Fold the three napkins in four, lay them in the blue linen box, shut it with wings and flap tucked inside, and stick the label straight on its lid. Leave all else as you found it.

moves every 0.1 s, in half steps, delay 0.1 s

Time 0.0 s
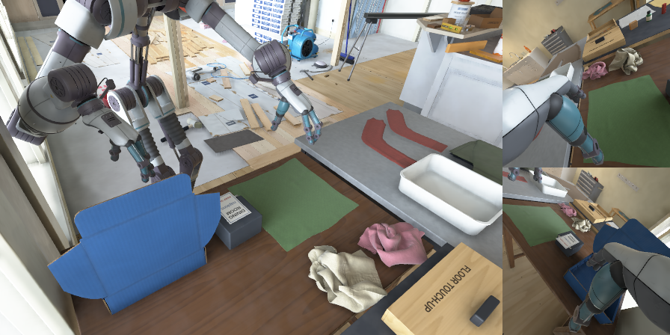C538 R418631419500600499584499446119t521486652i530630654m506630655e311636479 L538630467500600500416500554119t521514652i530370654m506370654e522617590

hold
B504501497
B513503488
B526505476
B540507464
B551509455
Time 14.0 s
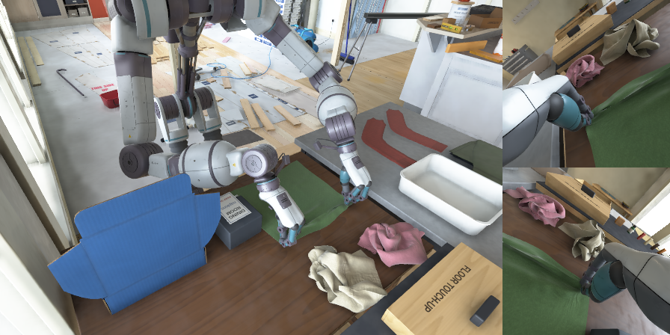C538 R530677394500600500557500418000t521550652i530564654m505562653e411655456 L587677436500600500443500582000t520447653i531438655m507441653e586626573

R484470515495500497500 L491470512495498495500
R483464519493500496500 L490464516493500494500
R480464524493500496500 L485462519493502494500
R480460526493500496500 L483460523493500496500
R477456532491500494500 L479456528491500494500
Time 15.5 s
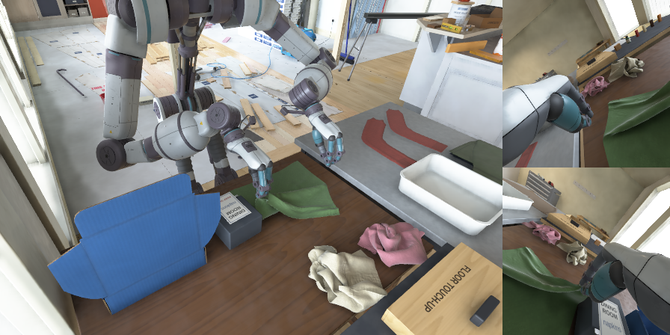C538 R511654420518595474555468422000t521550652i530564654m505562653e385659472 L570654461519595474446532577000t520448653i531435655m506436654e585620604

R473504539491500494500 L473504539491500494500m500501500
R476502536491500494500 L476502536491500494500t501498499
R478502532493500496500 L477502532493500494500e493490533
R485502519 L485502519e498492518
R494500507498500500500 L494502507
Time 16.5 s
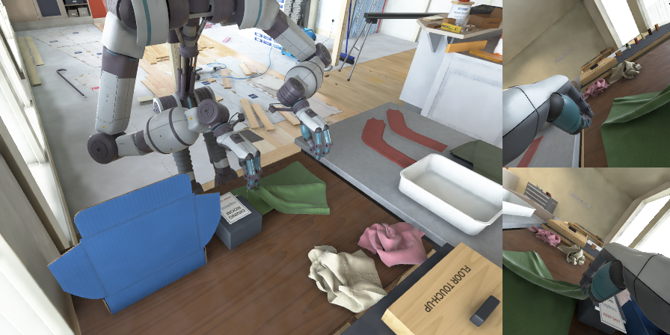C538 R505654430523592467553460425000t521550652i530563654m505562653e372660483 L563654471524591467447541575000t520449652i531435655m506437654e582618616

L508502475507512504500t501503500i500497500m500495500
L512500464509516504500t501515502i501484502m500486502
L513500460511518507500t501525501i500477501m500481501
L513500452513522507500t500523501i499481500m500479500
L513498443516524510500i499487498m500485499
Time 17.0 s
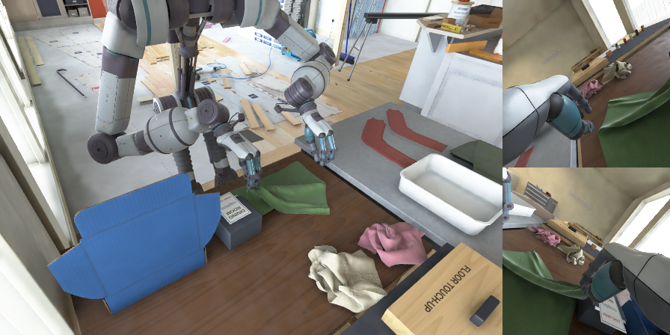C538 R505654430523592467553460425000t521550652i530563654m505562653e372660483 L565655463517594471455533583025t521466654i531418656m506421655e586616611

L511498435518528510500i499494499
L509500430518530510500t501501500
L506506428519532508500
L502516429519534508500e528484412
L499532432519532506500
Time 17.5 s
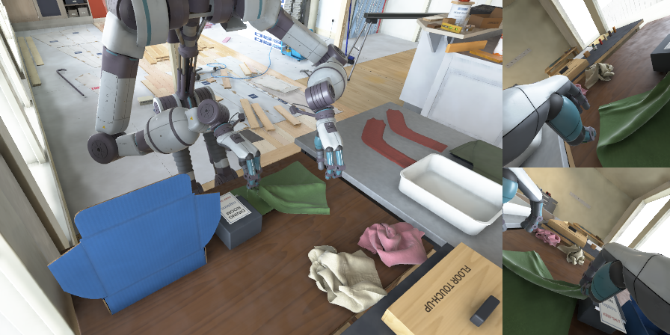C538 R505654430522592467553460425000t521550652i530563654m505562653e372660483 L566656447505599484476516596044t521475653i530409655m506410654e593613593

L498546438518528504500
L492556445514524503500
L492554453510522502500
L494548462510518502500
L494540470508514502500
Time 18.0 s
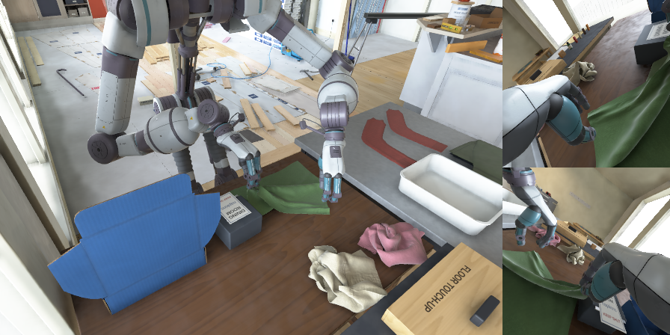C538 R505654429522592467553460425000t521550652i530563654m505562653e372660483 L565668434500600497499503600044t521474653i530409655m506410654e595613574

L496524481504508501500
L497512493
hold
hold
hold
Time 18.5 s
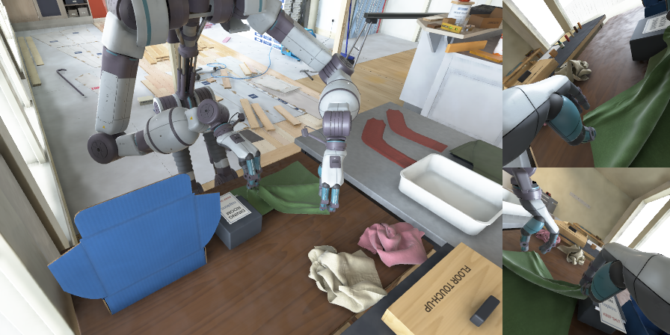C538 R505654430523592467553460425000t521550652i530563654m505562653e372660483 L564672431500600500504500600044t521474653i530409655m506410654e594615568

hold
L500510502
L497520503
L497526505
L497522505
L497514503
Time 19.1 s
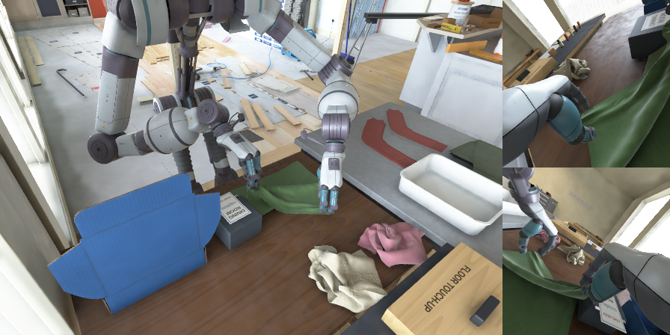C538 R505654430523592467553460425000t521550652i530563654m505562653e372660483 L564675431500600500504500600044t521474653i530409655m506410654e593616568

L498506502
hold
hold
L500502500
L500504500
L500506500
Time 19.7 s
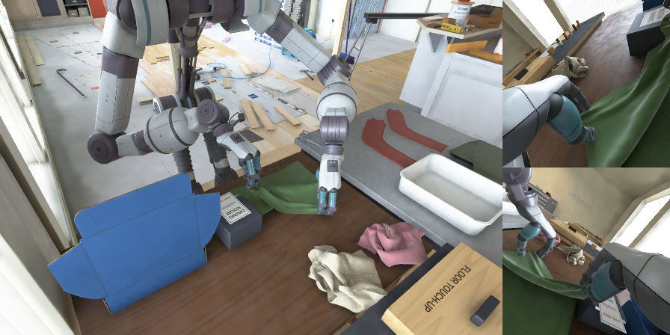C538 R505654430523592467553460425000t521550652i530563654m505562653e372660483 L563677432500600500504500600044t521474653i530409655m506410654e593617569

L500508500
hold
L500508500502500498500
hold
hold
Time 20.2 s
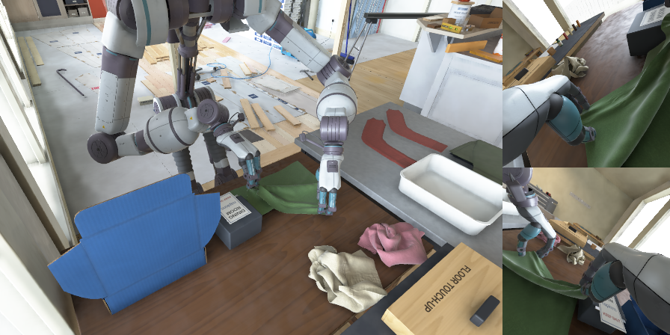C538 R504654430523592467553460425000t521550652i530563654m505562653e372660483 L563677431500600500504500600044t521475653i530410655m506410654e593617569

L502508502m500499500
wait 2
Lt500496500i500503500m500503500
Lt500495500i500505500m500505500
L502506500t500494500
Lt500495500i500505500m500505500
Lt500495500i500505500m500505500
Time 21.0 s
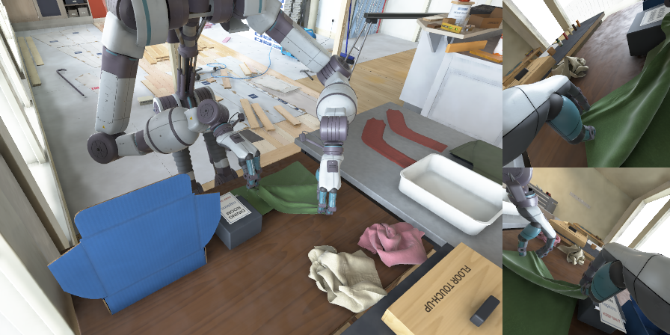C538 R504654430523592467553460425000t521550652i530563654m505562653e372660483 L563677431500600500504500600037t522471653i530413655m506413654e593617569

L500506502t500495500i500505500
Lt500495500i500505500m500505500
L500508502t500495500i500505500m500505500
Lt500494499i500505500m500505500
Lt500493499i500505500m500505500
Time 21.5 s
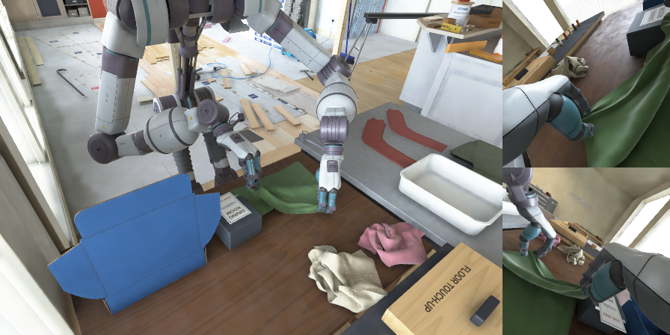C538 R505654430523592467553460425000t521550652i530563654m505562653e372660483 L563677432500600500504500600026t521466654i530419655m506421654e593617569

L500506500i500505500m500505500
Lt500496500i500505500m500505500
Lt500497500i500506500m500505500
R500500500 L502508502t500497500i500506500m500505500
Lt500496500i500506500m500505500
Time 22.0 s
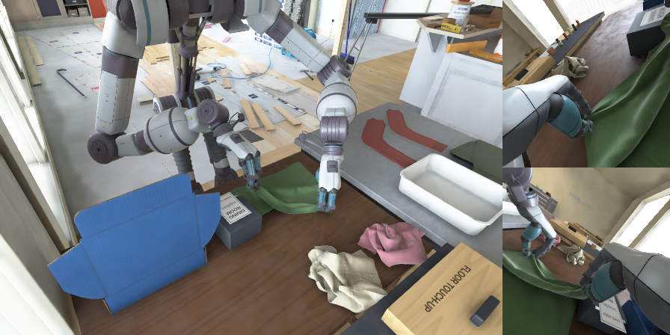C538 R505654430523592467553460425000t521550652i530563654m505562653e372660483 L563677431500600500504500600011t522459653i530426655m506428654e593617569

Lt500496500i500506500m500505500
Lt500496500i500506500m500505500
Lt500496500i500506499m500505500
Lt499496500i500507499m500505500
Lt499496500m500504500
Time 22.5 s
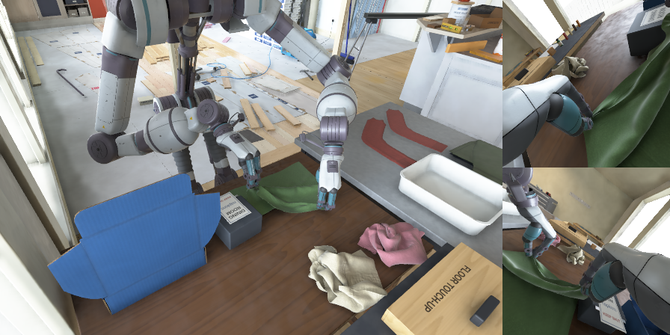C538 R504654430523592467553460425000t521550652i530563654m505562653e372660483 L563677431500600500504500600000t522454653i530435655m506436655e593617569

L500506502t500494500i500501500
Lt500491497i499507497m500503498
Lt502477492i499516494m501508496
L502508502t504465485i498524489m501512494
Lt505461483i498525488m501511494
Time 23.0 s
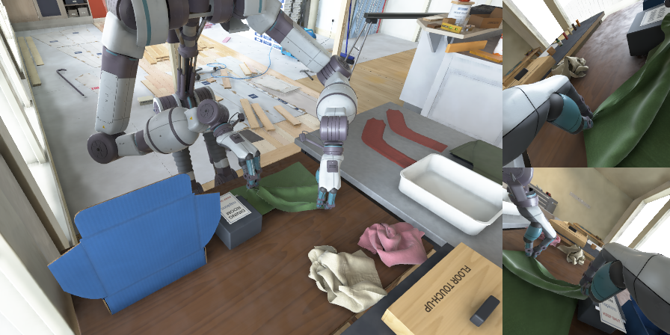C538 R504654430523592467553460425000t521550652i530563654m505562653e372660483 L563677431500600500504500600000t521453654i530438655m505440654e593617568

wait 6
L500506502
hold
hold
hold
hold
L500498502498498500500
L499494506
L498486508496494501500
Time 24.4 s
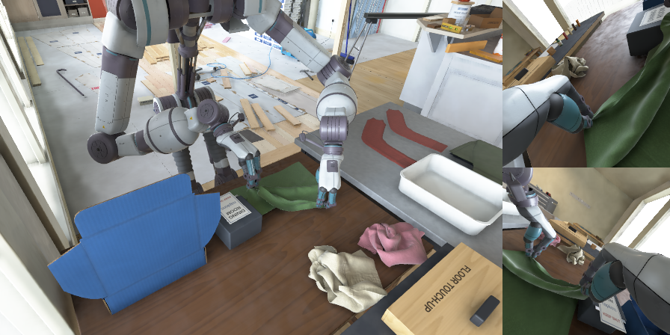C538 R504654430523592467553460425000t521550652i530563654m505562653e372660483 L563677432500600500503500600000t521452654i531437655m504442653e593617569

L496478509494492501500t505465483
L494474509494492501500
L496474509494494501500t506470485
L498476508494494501500
L498484508496494501500
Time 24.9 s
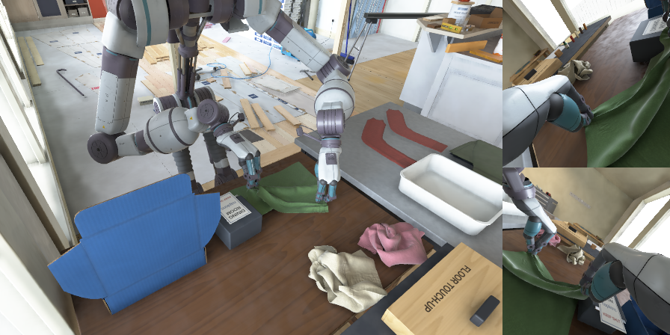C538 R505654430523592467553460425000t521550652i530563654m505562653e372660483 L562671433500600495498505600000t519445652i531438655m504444652e593617573

Lt502505501i499498500m501492502
hold
hold
Lt503486494i499512495m501501499
L500500500t503483494
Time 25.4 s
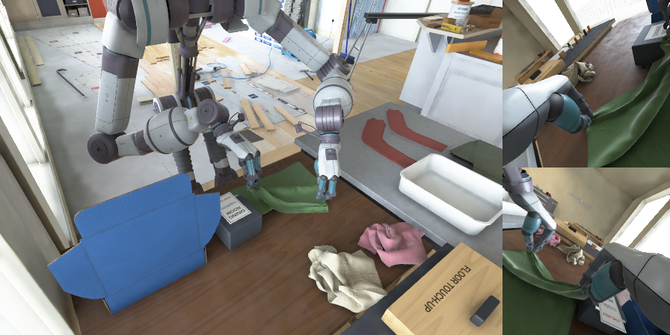C538 R505654430523592467553460425000t521550652i530563654m505562653e372660483 L562669434500600493495507600000t520448652i530435655m505437654e593617575

L503500495504502499500t503486495i500509496
L512500484511504496500t502496498i500502498m500499500
L519504471520506492500t501507501i500493501m500494501
L524510464527508490500t500510501i500491501m499492501
L520514466531510491500i500493501
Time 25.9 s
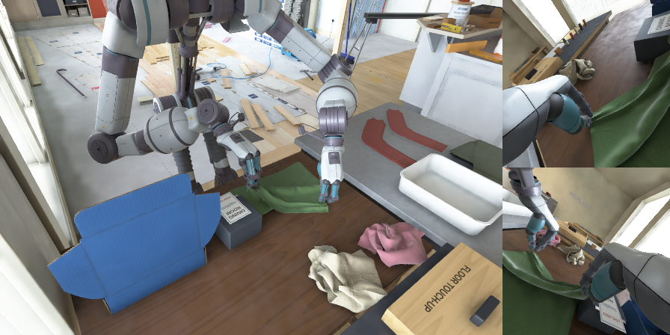C538 R505654430523592467553460425000t521550652i530563654m505562653e372660483 L565670431503600502498498600000t520449652i531433655m506434654e593616569

L514518474531510491500m500497500
L507520487524508493500t501502500i499500500
L503522497
L500518500t501499500
hold
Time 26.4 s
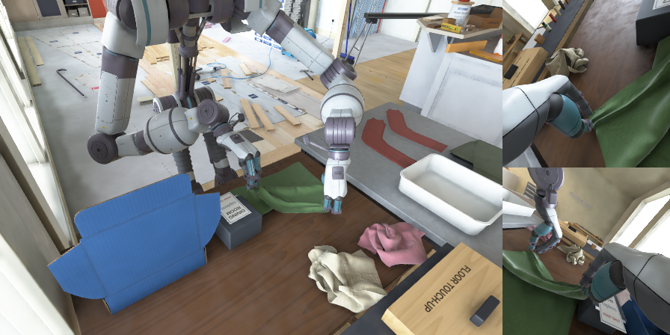C538 R505654429523592467553460425000t521550652i530563654m505562653e372660483 L568675427509597521504479598007t520456652i530428655m506429654e593614553

L500502500
Lt501499501i500501499
hold
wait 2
L500504500
hold
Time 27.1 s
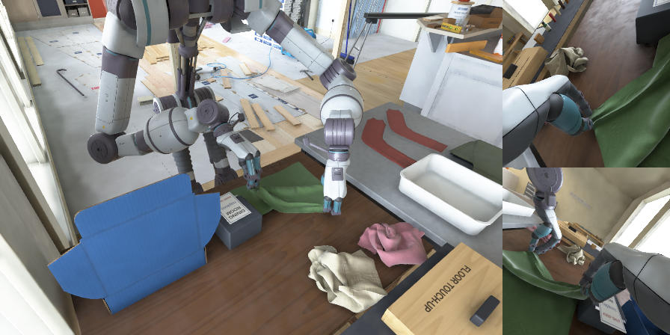C538 R505654430523592467553460425000t521550652i530563654m505562653e372660483 L568675427510597520504479598005t521455653i530429654m506429654e592615553

L500506502
L502504502
L502504502
L500502500
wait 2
L500502500i499500501
hold
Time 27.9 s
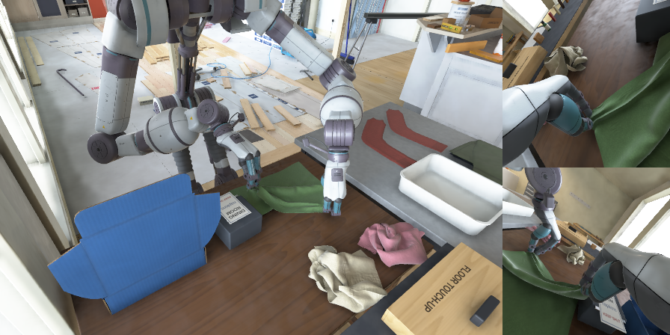C538 R505654430523592467553460425000t521550652i530563654m505562653e372660483 L568676428509598520504479598004t521455654i530430654m506429654e592615553

L500504502
Li500498500
hold
L502504500
hold
Li500498501
hold
L502504502i501497501
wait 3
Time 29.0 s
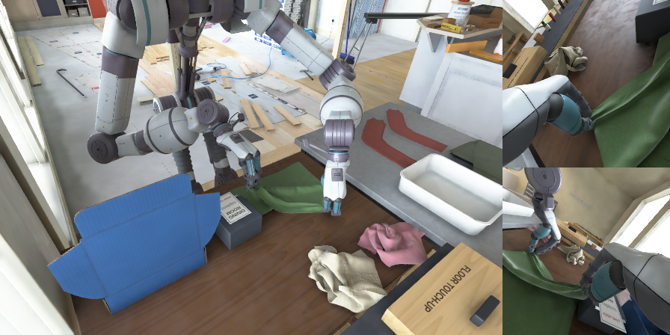C538 R505654430523592467553460425000t521550652i530563654m505562653e372660483 L568676428509598520504480598005t521455654i530430654m506429654e592615553

R509500486503500503500
R521500472507500504500 Li500497501
R530500459511500507500
R534504456512500509500
R540506448516500510500
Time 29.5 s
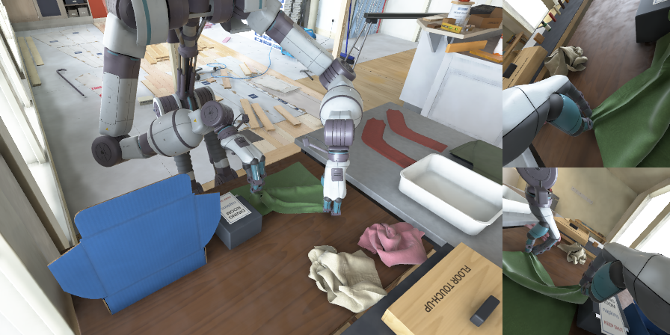C538 R508654424519594472554466423000t521550652i530564654m505562653e378660479 L568676428509598520504480598005t521455654i530430654m506429654e592615553

R544508440518500512500e573494440
R548512433519500515500e583488432
R550520431522500519500e589484432 Li499497501
R550534431523502524500
R550542433523502524500
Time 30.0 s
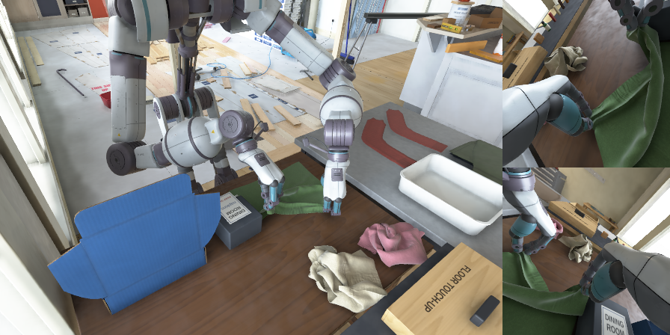C538 R519658409507599489557487419000t521550652i530564654m505562653e397658464 L568676428509598520504480598005t521455654i530430655m506429654e592615553

R546550441521500523500 Li500497501
R540548450520500521500
R530546459516500518500
R523542468515498516500
R520538474511498513500 Li501496501
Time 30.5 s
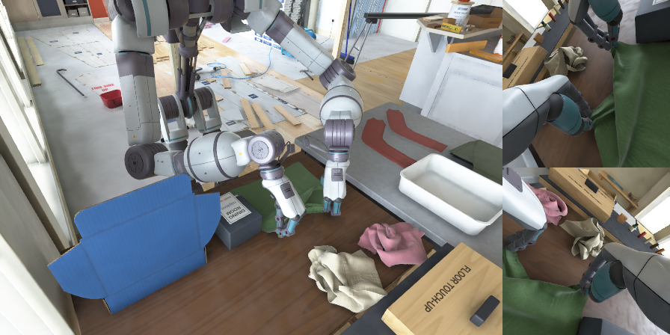C538 R528670397488599507556512418000t521550652i530564654m505562653e417653453 L568676428509598520504480598005t521455654i529430655m506429654e592615553

R517532479510500512500
R509522488
R503508495502500502500
hold
hold
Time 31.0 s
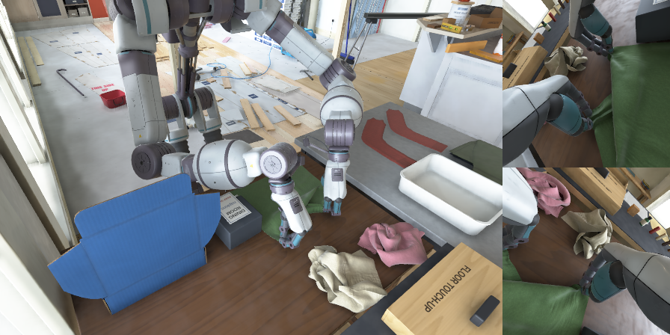C538 R530675393481597513556521420000t521550652i530564654m505562653e424650450 L568676428509598520504480598005t521455654i530430654m506429654e592615553

hold
R500502500 L508506502500496498500
R500504500 L514504503500490498500
L521504507502486498500i499496501
R500504500 L525504508502484500500
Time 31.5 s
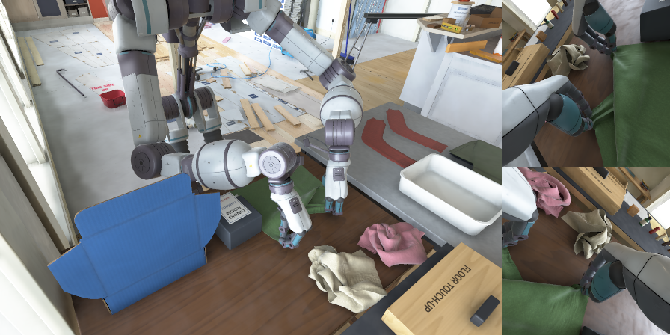C538 R530676393481597512556521420000t521550652i530564654m505562653e424650450 L569676428509598520500480598005t521455654i530429655m506429654e592615554

R500504502 L529502509500480500500
R500506502 L531502507500478498500i500498501
R500506500 L535502508500476498500
L537502508500474498500
R498506500 L541502511500472500500i500499500
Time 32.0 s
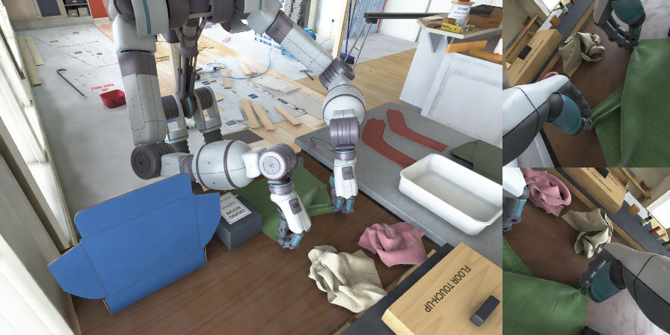C538 R530676394481597512556521420000t521550652i530563654m505562653e424651450 L576676430505597522482479596006t521455654i530428655m506429654e592616556

L541502511500470500500
R500504500 L542502512502472498500i501500500
L539502511502474498500i500501500
L535502508500474498500
L531502507500476498500
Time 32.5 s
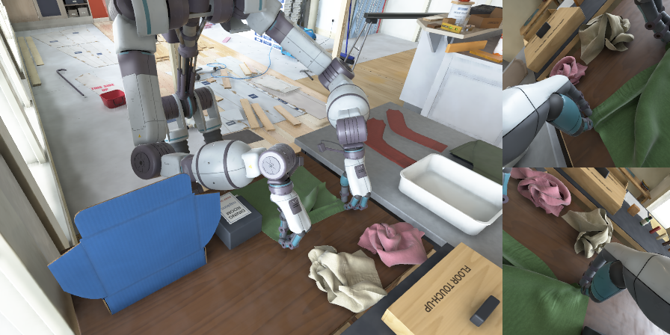C538 R530676394481597512556521420000t521550652i530563654m505562653e423651451 L586676433500597523460479589005t521455654i530429655m506429654e592616558

L529502507500480498500
L525502508500482500500
L523502507500484500500
L519502506500488498500
L512502503500492498500i500499500
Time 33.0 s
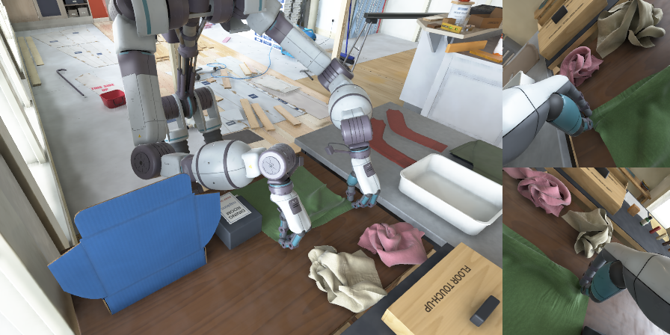C538 R530676394481597512556521420000t521550652i530563654m505562653e423651451 L592676434496597522446479581005t521455654i530429655m506429654e592617559

L504502501
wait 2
Li501499500
Rt504525489i499484492m501494496 L500502500
Rt502508496i500498497m501504499 L500504500
Rt501493500i500512501m500512501
Rt501489501m500513501 L500504500
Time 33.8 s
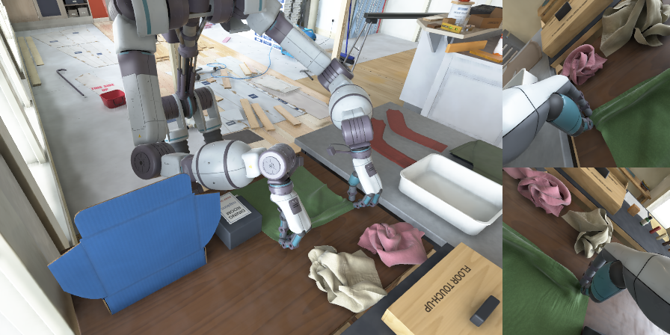C538 R530676394481597512556521420000t521550652i530564654m505563653e423651451 L593676435496597522444479580005t521455654i530429654m506429654e592617559

Rt501487503i500512502m500511502 Li499499501
Rt500493502i500512502m500504501
Rt500499501i500512502
Rt500501500i500512502 L500506500
hold
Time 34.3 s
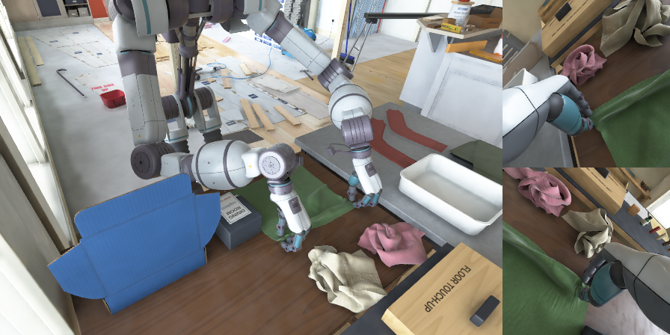C538 R530676394481597512556521420015t522539654i530572653m506576655e423651451 L593676435496597522444480580005t521455654i530430655m506429654e592617559

Ri500511503
R503504495 L503506497
R506504491 L506504493
R507506487 L508506492
R507508487 L508504490i501497501
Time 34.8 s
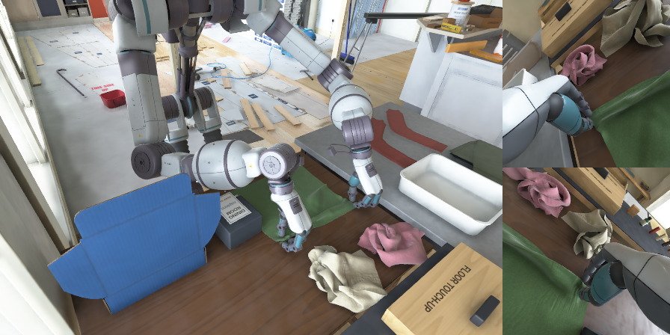C538 R530676393481598512556521420015t522540654i529576654m506576655e424650450 L593676434496597522444479580004t521455654i529431654m506429654e592617558

R507506487i501509503 L508506490i501496501
R508506490 L509506488i501495502
R509508488 L509506488i500494502
R509508488i500508502 L509504488i500493502
R509506488 L508506490i500492502
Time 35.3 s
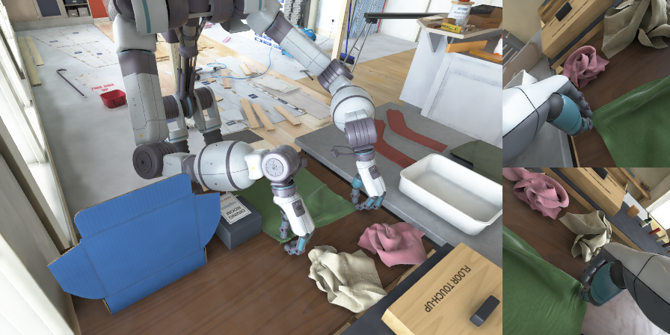C538 R532676390481598512556521420015t522540654i530575655m506576655e426649449 L595677432496597522444479580003t521455654i530433654m506429654e591617556

R509506488 L508506490i500492502
R509508488 L508506490i500491502
R507508487 L509506488
R507508487 L509508488i500491502
R507508487 L508508490
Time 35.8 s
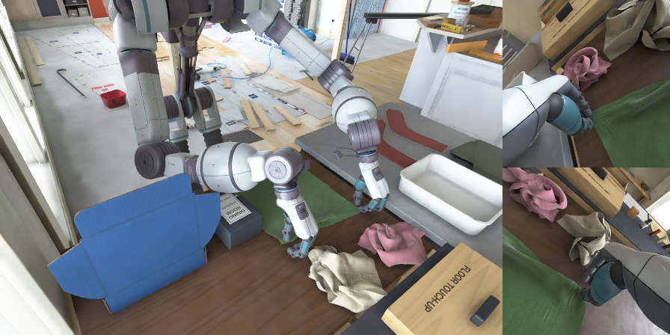C538 R534676388482598512556521420016t522540654i530576655m506576655e428648448 L597676429496597522444479580004t521455654i530430654m506429654e591617554

R507508489 L506508491i501491503
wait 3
Ri501507502 Li500490503
Rt500501500m500499500
R503498497t500497500i501511501m500503500e496494489 L500500498t500503500i500486503m500497500
R507486497t500494500i501515501m500506500e497488479 L502486498t500507500i500481502m500493500
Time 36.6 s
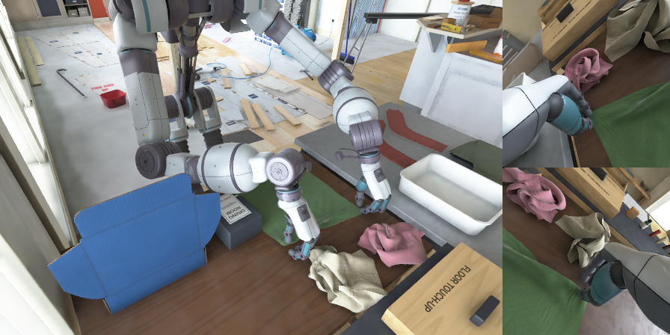C538 R534675387482598512556521420015t522540654i530576655m506576655e429647447 L598676428496597522444480580004t521455654i530430654m506429654e591617553

R507474497500500500500t500490500i500518500m500510500 L500476498t500510500i500478501m500490500
R503470503498500498500t500489500i499509499m500511500 L498472500498500500500t500511500i500482499m500489500
R497470514495500495500t500488500m500511500 L490470510494500499500t500512499i500495498m500489500
R488474528494500492500t500488500i500503499m500511500 L476470523490500498500t500512500i500499499m500489500
R476476542494500490500t500489500i500505500m500511500 L461472536486500497500t500512500i500499499m500489500
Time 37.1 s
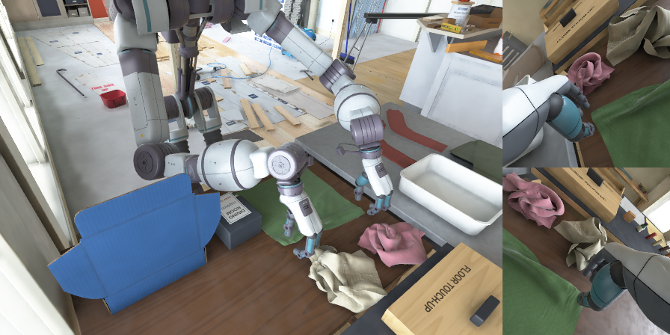C538 R535670387483598511556519419043t522528654i530594655m506589655e428646444 L597671428496598521444481580036t521467653i530406655m506416654e592616554

R468480552492502488500i500505500 L449476546486500497500t500512500i500494500m500489500
R463484555492502488500i500503500 L443484553486500497500i500494500m500492500
R461492557494500490500 L441490552488500499500e501500568
R462500551495500493500 L446500549490500500500
R465508547497500493500 L451508546492500500500
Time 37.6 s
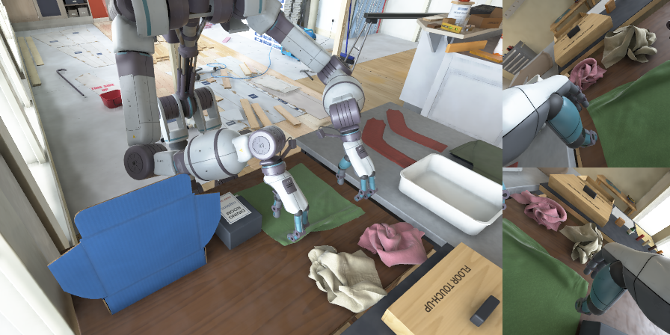C538 R528665399493600504557508418061t521517654i530599655m506600655e416653452 L585665439499600509443492582060t521482653i530401655m505401654e593617570

R470516544497500495500 L454516543494500501500
R471518539497500495500 L458518540496500499500
R474520535 L463518535496500499500
R475522529498500498500e460510522 L466522531
R478522526498500498500e465508519 L473522527496500499500
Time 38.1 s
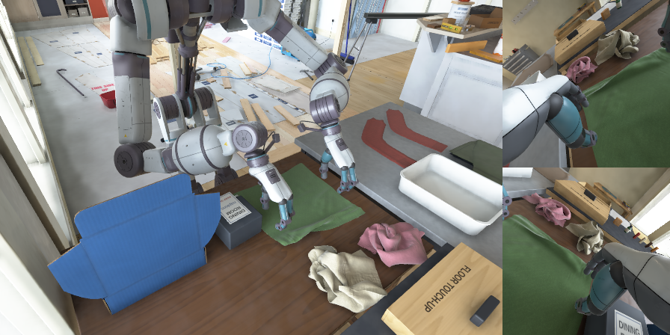C538 R521668410498600501557502418062t521517654i530599655m506600655e404657461 L574668450500600503443498582061t521483653i530401655m505401654e591618582

R481522522e467506519 L474522523
R486516515500500498500e478504516 L482516516
R494508509e490502508 L492508508
Re498502502 L499504504500500502500
hold
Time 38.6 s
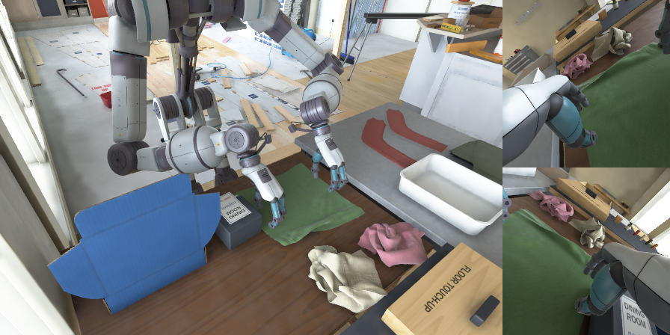C538 R517672415500600500557500418062t521517654i530599655m506600655e397658465 L569672455500600501443500582061t521483653i530401655m505401654e590620587

hold
R500508500 L503510495
R500518498498502500500 L506518491498500498500
R500524498498502498500 L507524489
R500522498 L506522491
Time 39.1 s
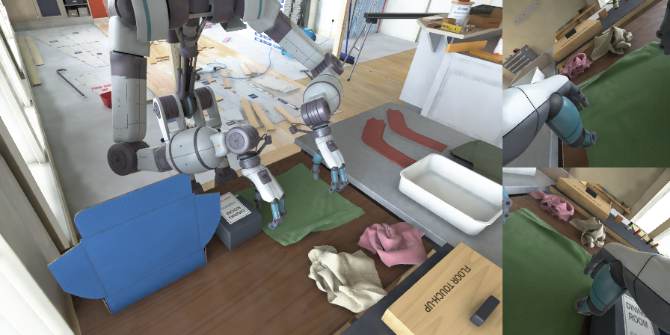C538 R517674414500600500557500418062t521517654i530599655m506600655e397659465 L570674454500600500443500582061t521483653i530401655m505401654e589621587

R498514500 L505514495498500500500e500500498
hold
R500500500 L500500500
hold
hold
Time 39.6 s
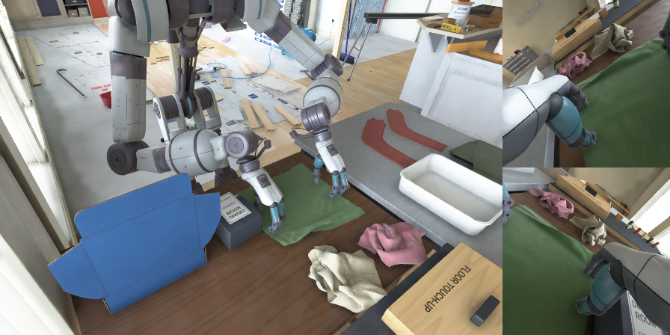C538 R517677414501600499557499418062t521517654i530599655m506600655e396659467 L571677452501600499443501582061t521483653i530401655m505401654e589621587

R500502500 L500502500
R500506500 L500504500
R500508500 L500508500
R500510500 L500510500
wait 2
R500508500t500499499
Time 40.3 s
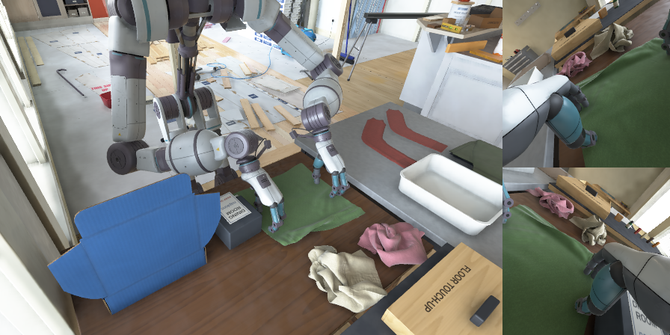C538 R517677414501600499557499418062t521517654i530599655m506600654e396659467 L571677452500600499443501582061t521483653i530401655m505401654e589621586

L500508500t501501501
hold
Rm501500500
hold
Lt501502500
Rt500499501
Rt500502501i500498500m500499501 Lt501499500i500502500m500501500
Rt500505501i500495500m499495501 L500508500t500495500i500505500m500505500
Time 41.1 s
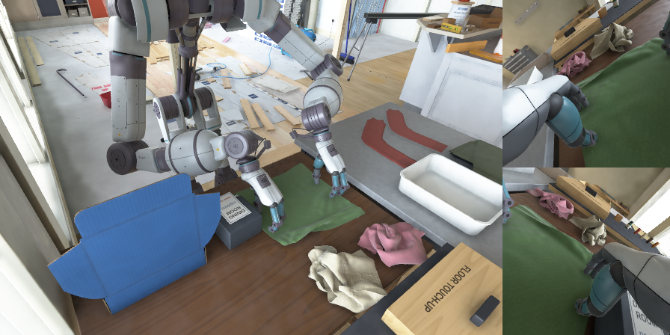C538 R517677414501600499557498418062t521517653i530599655m506599654e396659467 L571677452500600500443500582061t521483653i530401655m505401654e589621586

Rt500509500i500491500m499492500 L500506500t500492500i500509500m500508500
Rt500512500i500489500m500489500 Lt500488500i500511500m500511500
Rt500512500i500489500m500488500 Lt501488500i500512500m500511500
R500506498t500512500i500494500m500495500 L502508498t501489500i500505500m500505500
Rt500505500i500495500m500495500 Lt501496500i500504500m500504500
